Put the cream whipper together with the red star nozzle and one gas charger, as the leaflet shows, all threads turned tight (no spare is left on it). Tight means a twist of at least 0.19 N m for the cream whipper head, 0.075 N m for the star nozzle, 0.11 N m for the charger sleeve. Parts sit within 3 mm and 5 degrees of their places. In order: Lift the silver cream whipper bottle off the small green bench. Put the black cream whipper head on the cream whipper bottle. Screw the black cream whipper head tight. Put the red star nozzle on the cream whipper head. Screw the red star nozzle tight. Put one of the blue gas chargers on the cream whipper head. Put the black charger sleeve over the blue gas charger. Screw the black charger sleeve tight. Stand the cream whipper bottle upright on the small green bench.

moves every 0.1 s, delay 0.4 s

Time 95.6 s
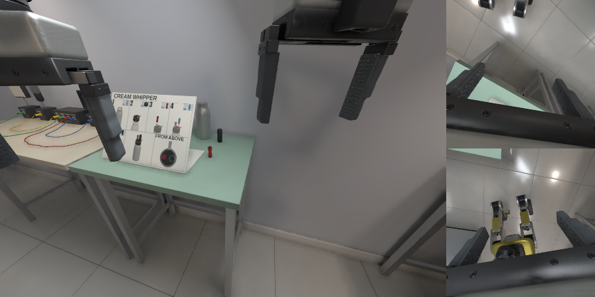C528 R526515297500600500599500512110e589480269 L451524286500600500401500488110e395485244

hold
R500498500 L500498500
R500493500e500493500 L500493500e500493500
R500486500e500485500 L500486500e500485500
R500480500e500480500 L500480500e500479500
R500476500e499478500 L500475500e501478500
R500474500e498478500 L500474500e501478500
R500476500e499479500 L500477500e501479500
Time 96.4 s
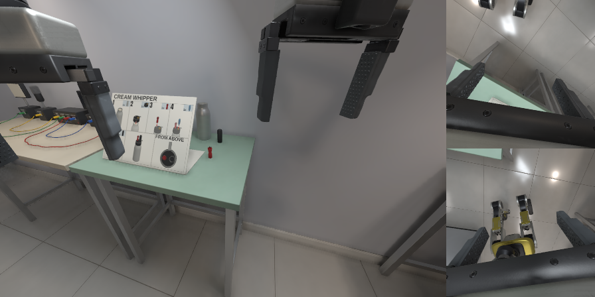C528 R526514297500600500599500512110e589481269 L451524286500600500401500488110e395486244

R500479500e500480500 L500479500e500480500
R500480500e500480500 L500480500e500480500
R500481500e500480500 L500481500e500480500
R500481500e500480500 L500481500e500480500
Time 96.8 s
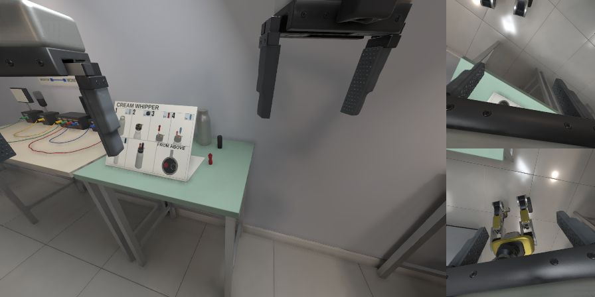C528 R526513298500600500599500512110e589481269 L451522286500600500401500487110e395486244

R500481500e501480500 L500481500e499480500
R500480500e501479500 L500480500e499480500
R500479500e500479500 L500479500e500479500
R500479500e500479500 L500479500e500479500
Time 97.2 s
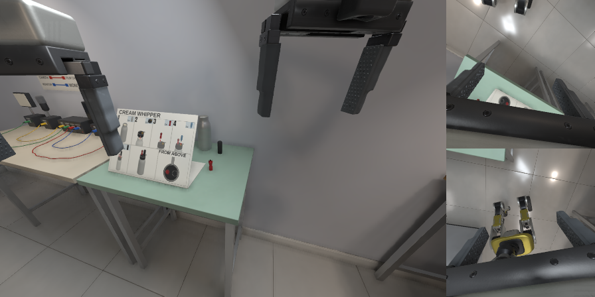C528 R526513298500600500599500512110e589481269 L451522286500600500401500488110e395486244

R500481500e501480500 L500481500e499479500
R500486500e502481501 L500486500e498481500
R500493500e502488500 L500493500e498488500
hold
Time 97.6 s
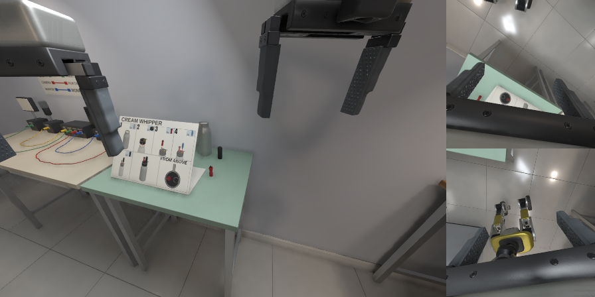C528 R526513298500600500599500512110e589481269 L451522286500600500401500488110e395486244

hold
L500499500
hold
hold
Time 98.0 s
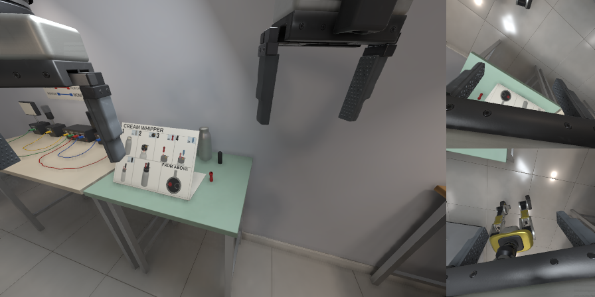C528 R526515297500600500599500512110e589481269 L451525286500600500401500487110e394485244

R503500510499502503500
R507502525497504508500
R511503540495507513500
R513504550494509518500e512521516
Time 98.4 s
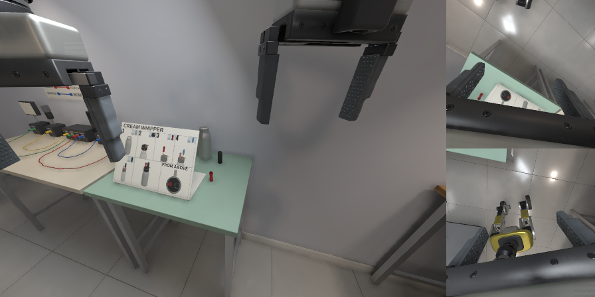C528 R526515297500600500599500512110e589480269 L451524286500600500401500487110e394485244

R514504555494511521500e512522516
R513503555494513522500e510523516
R513502555495514523500e507522516
R513502556497514523500
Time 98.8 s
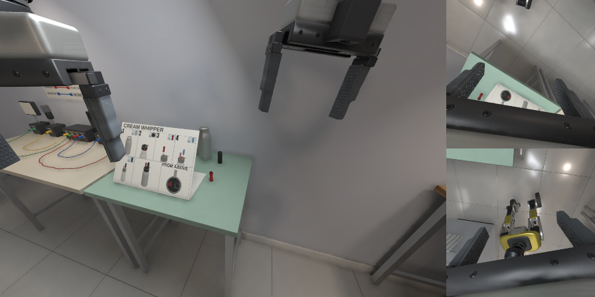C528 R529516310486599495599514505110e592485273 L451524286500600500401500488110e394485244

R513502556498514523500
R514501557498515523500
R514501557499515522500
R513501554500514519500
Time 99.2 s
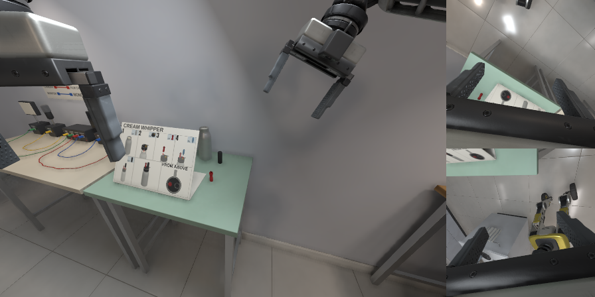C528 R535517333453588493588545484110e596494280 L451524286500600500401500487110e394485244

R511500544501511515500
R508499533501507510500
R504499520501504506500
hold
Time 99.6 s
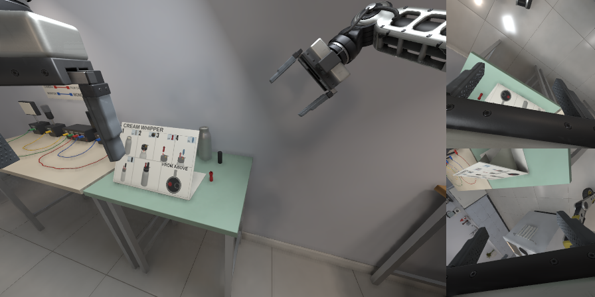C528 R541518357427568503563569466110e595504288 L451524286500600500401500488110e394485244

R500500501
hold
hold
R507504493499501495500e508493492
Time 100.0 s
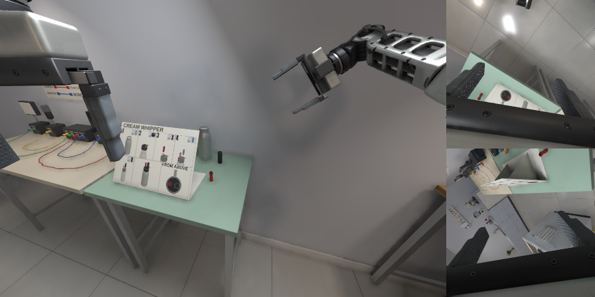C528 R544518369419558511550577461110e589509295 L451524286500600500401500488110e395485244

R520512481499501488500
R530518471498502482500
R536521467497503477500
R536521466496504475500
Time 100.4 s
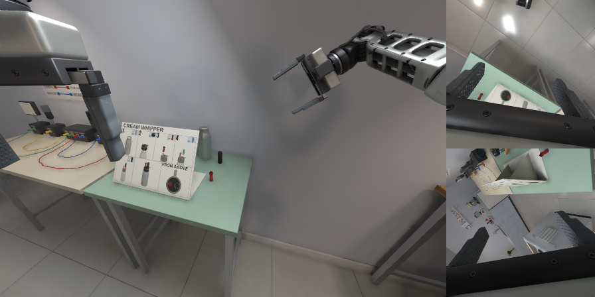C528 R544518369420559511551577461110e589510295 L451524286500600500401500488110e395485244

R535520467495505475500
R536520467494506475500e515491476
R537520467494506475500
R536519466493506476500
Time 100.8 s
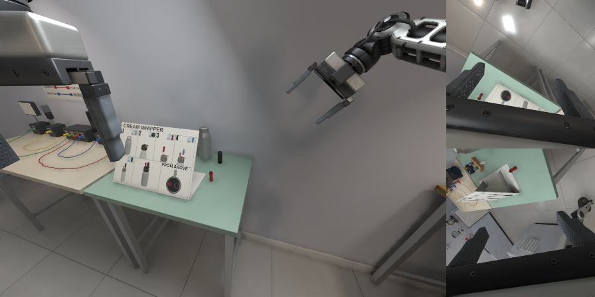C528 R557526357440579512568559457110e600506285 L451524286500600500401500488110e394485244

R536518466492506477500e513506485
R532515470493506480500e512508488
R525512476494505486500
R515507484496503492500
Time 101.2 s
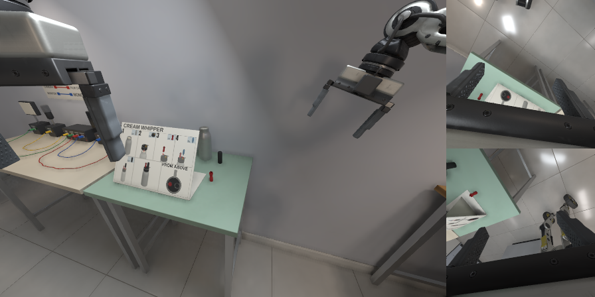C528 R573535343473596509580527447110e608503274 L451524286500600500401500488110e395485244

R507504493
hold
hold
hold
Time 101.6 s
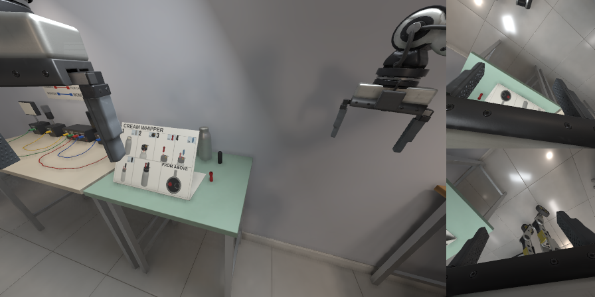C528 R585541331498600501579502439110e613506268 L451524286500600500401500488110e394485244

B500500502
B501500507
B501500515
B502500523
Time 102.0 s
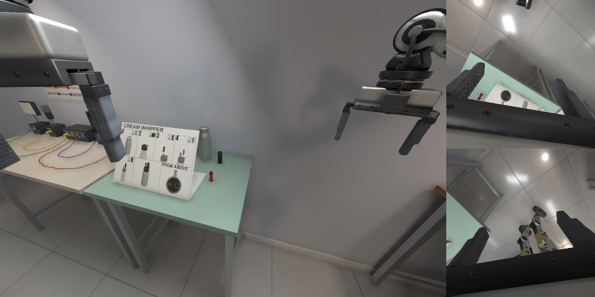C528 R586541330500600500579500439110e614507267 L451524286500600500401500488110e394485244

R499499500 B502500531
B503500538
R499500501 L499500500 B503500545
B504500551
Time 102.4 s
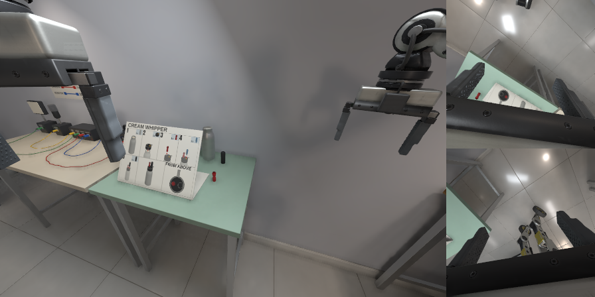C528 R586541331500600500579500439110e614507266 L451524286500600500401500487110e395485245

B504500557
R499500500 B505501562
B505501567
B506500572
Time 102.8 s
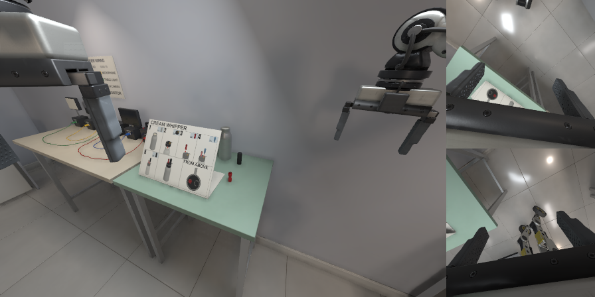C528 R586541331499600500579500439110e615506265 L451524286500600500401500487110e395485246

B506500576
L500500499 B506500580
B506501582
R499499500500499499500 B506501584
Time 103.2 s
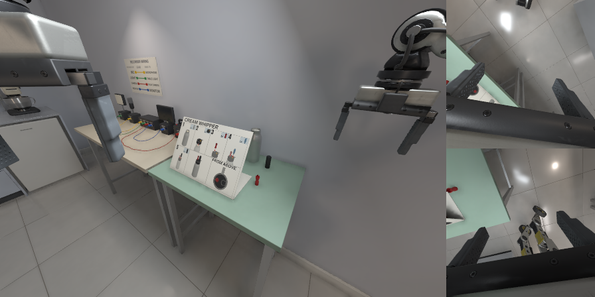C528 R586541331500600500579500439110e615506264 L451524286500600500401500488110e395485247

B506501585
B506500585
B507500585
B507500584
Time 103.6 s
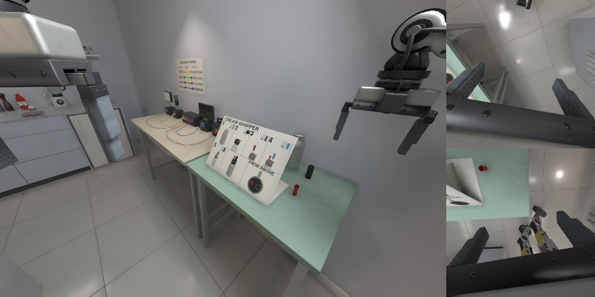C528 R585541331500600500579500439110e615506263 L451524286500600500401500487110e395486247

B506501582
B506501580
B506500577
B505500573
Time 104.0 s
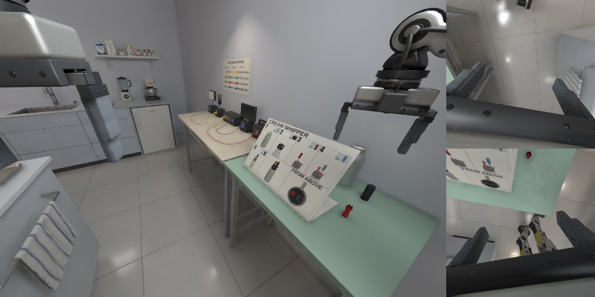C528 R585541331500600500579500439110e615506264 L451524286500600500401500488110e395486247

B505500569
B505500564
B505500558
R501501500 B504501552
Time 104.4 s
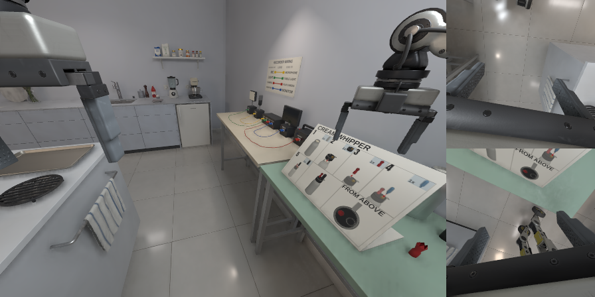C528 R585541331501600500579499439110e615506264 L451524286500600500401500488110e395486247

L501500500 B503501546
B503500540
B503500533
R501500500 B502500525
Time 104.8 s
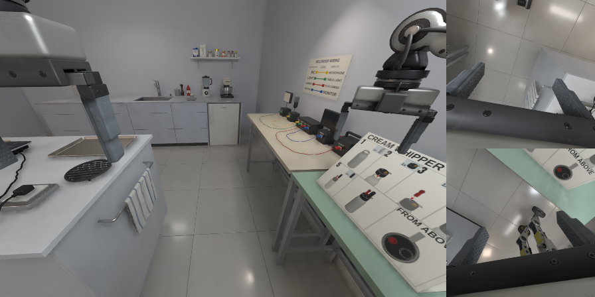C528 R585541331500600500579499439110e614506265 L451524286500600500401500488110e395486246

B501500517
R501499498500501501500 L501499500 B500500509
B502500501
B508500492
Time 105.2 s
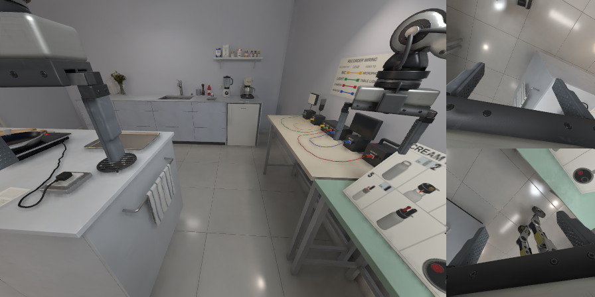C528 R586541331500600500579500439110e614506266 L451524286500600500401500488110e395485245

B517499482
L499501502 B526499472
R501501502 L500501503 B535499463
R501501501 B543499454
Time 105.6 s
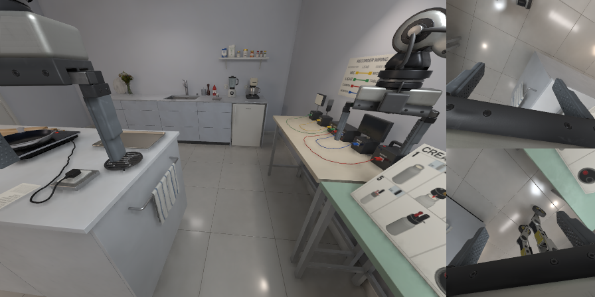C528 R586541330500600500579500439110e614507268 L451524286500600500401500488110e394485244

R501501501 B551498446
R501501501 B557497439
B562496434
R501501500 B565495430
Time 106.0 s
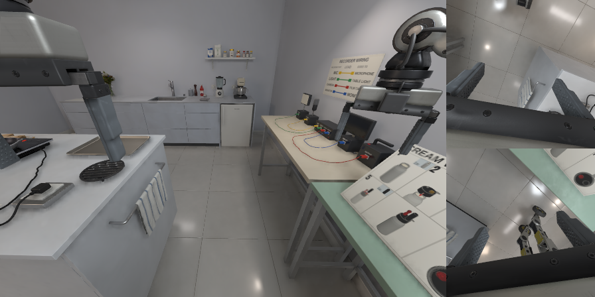C528 R586541330500600500579500439110e613507267 L451524286500600500401500488110e394485241

L501500500 B568495426
B570495424
B571495424
B570495425
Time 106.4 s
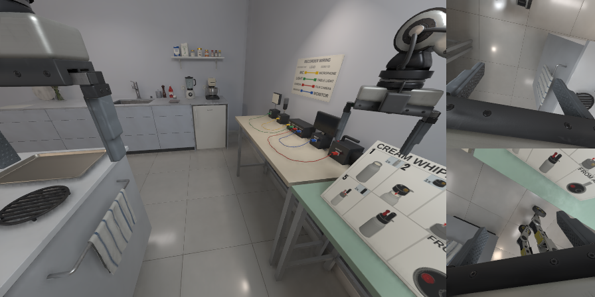C528 R586541330500600500579500439110e613507266 L451524287500600500401500488110e394485238

L501500500 B568496427
B564496430
B560496435
B554497442
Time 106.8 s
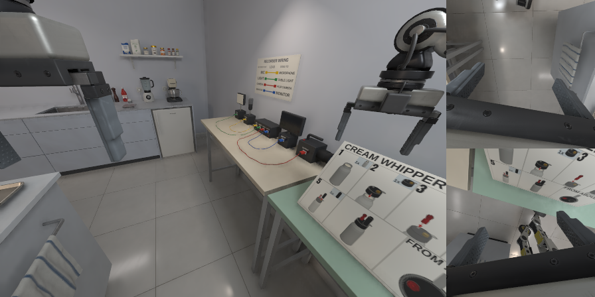C528 R586541330500600500579500439110e614507266 L451524286500600500401500488110e395485238

B547498449
B540498457
R499499499 B532499466
B523500476
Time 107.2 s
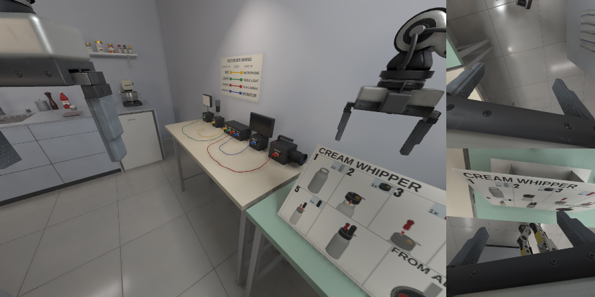C528 R586541330499600500579500439110e614507266 L451524287500600500401500488110e395485239

B513500485
R499499499 L499499497
hold
hold
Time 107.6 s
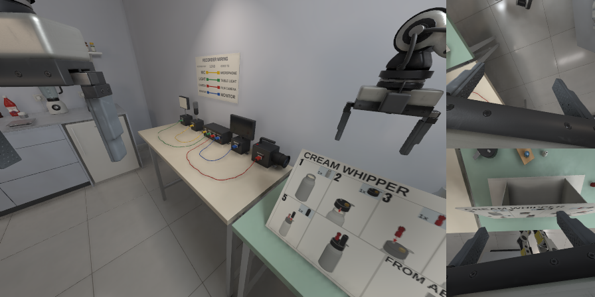C528 R586541330499600500579500439110e614507266 L451524286500600500401500488110e394485242

hold
hold
hold
hold
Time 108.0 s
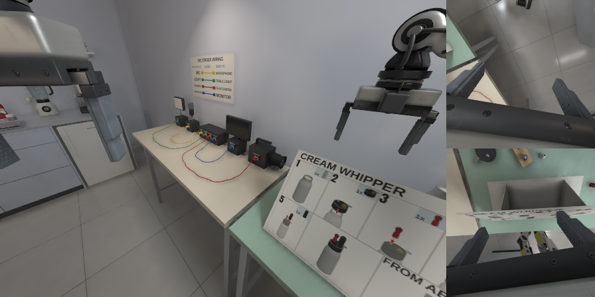C528 R586541331500600500579500439110e614507268 L451524286500600500401500488110e394485245

B502500498
B511500488
B526499472
R501501502 B541498457
L501501505 B552498446
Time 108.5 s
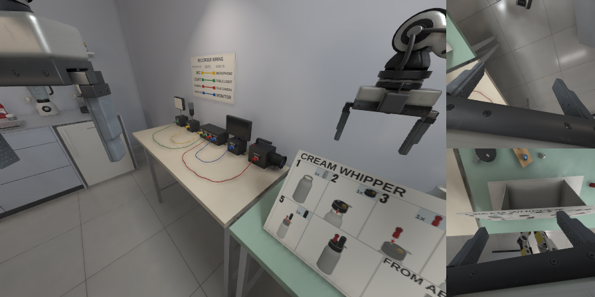C528 R586541331500600500579500439110e614507267 L451524286500600500401500488110e394485244

B556498441
B554497442
R501500499 B546497451
B533498464
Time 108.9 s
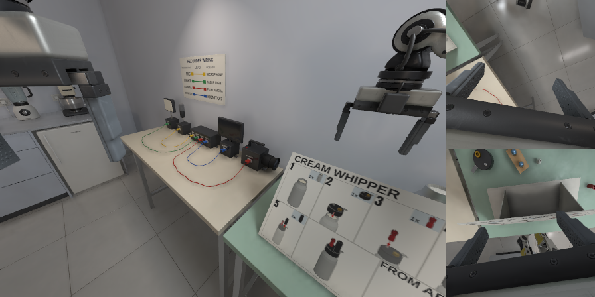C528 R586541331500600500579500439110e614507268 L451524286500600501401500488110e395485245

R500499498 B517500481
R498498497
R498498498 L499499496
hold
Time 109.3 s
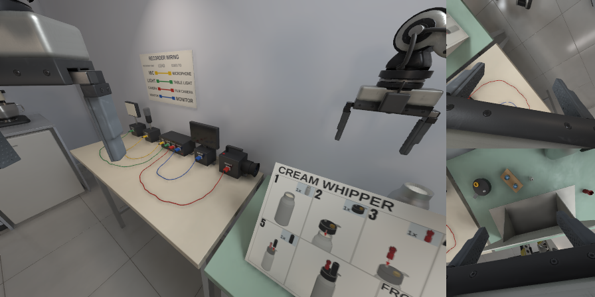C528 R586541330500600500579500439110e614507266 L451524286500600500401500488110e395485244

hold
hold
hold
R503501499500500500480
